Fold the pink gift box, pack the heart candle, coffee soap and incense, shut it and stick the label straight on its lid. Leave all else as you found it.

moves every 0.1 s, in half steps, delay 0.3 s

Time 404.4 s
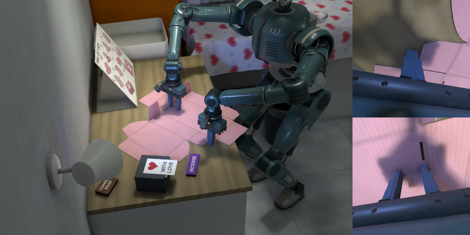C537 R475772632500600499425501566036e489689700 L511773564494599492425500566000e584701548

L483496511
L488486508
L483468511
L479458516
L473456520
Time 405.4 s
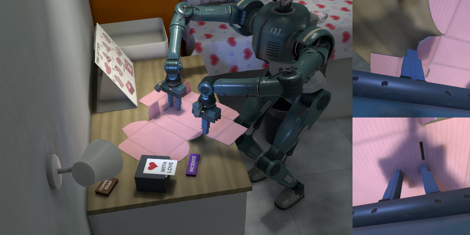C537 R475772632499600498425501566036e489688699 L505760570494599491425501566000e578695552

L442518550508500509500
L444534546511502512500
L457544536509502511500
L469546525507500507500
L479544516
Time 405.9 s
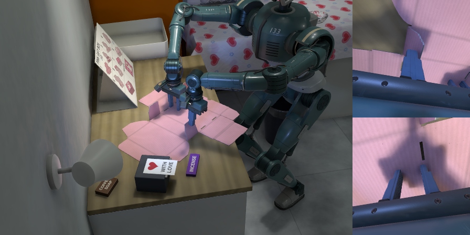C537 R475772632500600498425501566036e489688699 L490762583487599497426493567000e567699561

L487538509
L492522503
L499506498502500499500
L519488490507500493500
L548470485511500488500e533476463
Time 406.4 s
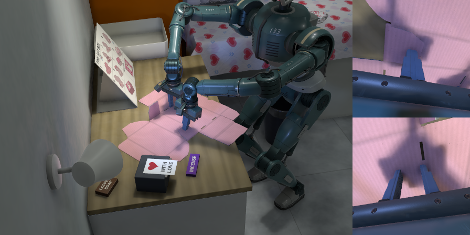C537 R475772632500600498425501566036e489688699 L486771587484599500427488567000e564704564

L578466501508500487500
L599474523504500488500
L613488536498500489500
L616500538496500491500
L620508536494502492500
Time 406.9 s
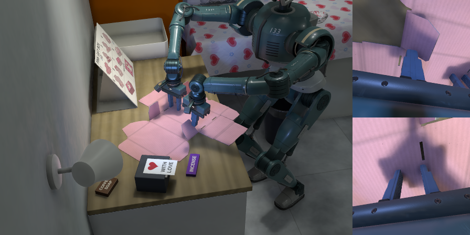C537 R475772632500600498425501566036e489688699 L502764588492599506426490566000e574699555

L620512533494500492500
L616512534496500493500e544490476
L606512530497500492500
L578520523498500494500
L548532514
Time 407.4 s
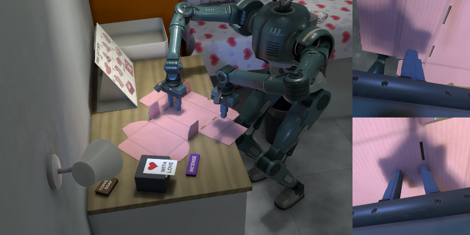C537 R475772632500600498425501566036e489688699 L534765599497600501425497566000e587696546

L522542507
L504544502499500498500
L493530504
L487512509
L482502509
